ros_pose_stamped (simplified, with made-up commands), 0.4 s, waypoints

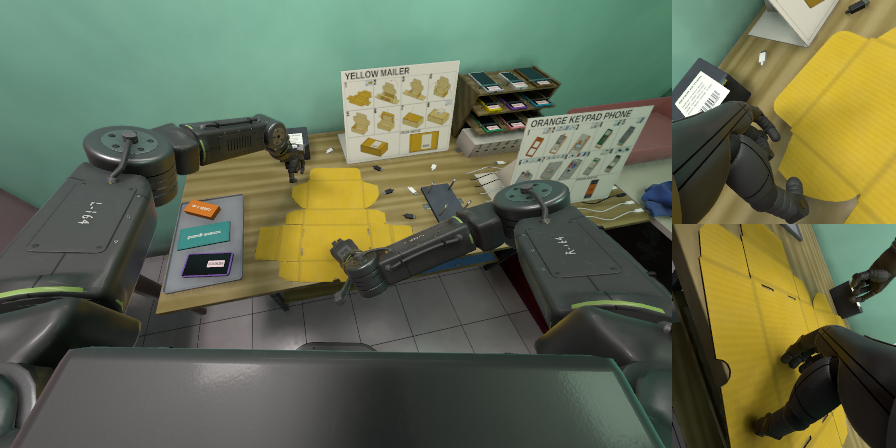R 378 -21 15, 18 -19 -96, 78 63 2, 63, tips 10 0 104, 16 75 105, 3 77 105, -10 78 102, -23 79 90. L 640 129 75, -32 -8 -94, -93 22 30, 28, tips 13 -11 91, 13 -68 92, 5 -37 62, -8 -34 55, -18 -33 50. Base. Head 1 57. Camera 121 1 609, 54 1 -84, 1 -100 0
right_pose: {position: {x: 0.3781, y: -0.0210, z: 0.0147}, orientation: {x: 0.427, y: 0.894, z: -0.046, w: 0.125}}
right_gripper: {position: 0.0630}
right_thumb: {thumb_x: 0.0100, thumb_y: 0.0005, thumb_z: 0.1045}
right_index: {index_x: 0.0163, index_y: 0.0748, index_z: 0.1050}
right_middle: {middle_x: 0.0034, middle_y: 0.0773, middle_z: 0.1051}
right_ring: {ring_x: -0.0104, ring_y: 0.0784, ring_z: 0.1022}
right_little: {little_x: -0.0234, little_y: 0.0790, little_z: 0.0903}
left_pose: {position: {x: 0.6402, y: 0.1291, z: 0.0750}, orientation: {x: 0.619, y: -0.767, z: -0.072, w: 0.150}}
left_gripper: {position: 0.0284}
left_thumb: {thumb_x: 0.0132, thumb_y: -0.0110, thumb_z: 0.0908}
left_index: {index_x: 0.0134, index_y: -0.0675, index_z: 0.0915}
left_middle: {middle_x: 0.0053, middle_y: -0.0366, middle_z: 0.0624}
left_ring: {ring_x: -0.0083, ring_y: -0.0343, ring_z: 0.0552}
left_little: {little_x: -0.0181, little_y: -0.0331, little_z: 0.0498}
base: {forward: 0.0000, left: 0.0000, turn_left: 0.000}
head: {pan: 0.015, tilt: 0.997}

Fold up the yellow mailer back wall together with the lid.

right_pose: {position: {x: 0.3798, y: -0.0232, z: 0.0084}, orientation: {x: 0.428, y: 0.894, z: -0.051, w: 0.123}}
right_gripper: {position: 0.0615}
right_thumb: {thumb_x: 0.0122, thumb_y: 0.0017, thumb_z: 0.1049}
right_index: {index_x: 0.0174, index_y: 0.0768, index_z: 0.1052}
right_middle: {middle_x: 0.0035, middle_y: 0.0767, middle_z: 0.1051}
right_ring: {ring_x: -0.0105, ring_y: 0.0783, ring_z: 0.1022}
right_little: {little_x: -0.0233, little_y: 0.0789, little_z: 0.0904}
left_pose: {position: {x: 0.6598, y: 0.1289, z: 0.0111}, orientation: {x: 0.640, y: -0.757, z: -0.041, w: 0.126}}
left_thumb: {thumb_x: 0.0133, thumb_y: -0.0109, thumb_z: 0.0908}
left_index: {index_x: 0.0135, index_y: -0.0675, index_z: 0.0917}
left_middle: {middle_x: 0.0053, middle_y: -0.0373, middle_z: 0.0622}
left_ring: {ring_x: -0.0083, ring_y: -0.0343, ring_z: 0.0551}
left_little: {little_x: -0.0178, little_y: -0.0332, little_z: 0.0505}
head: {pan: 0.013, tilt: 0.997}
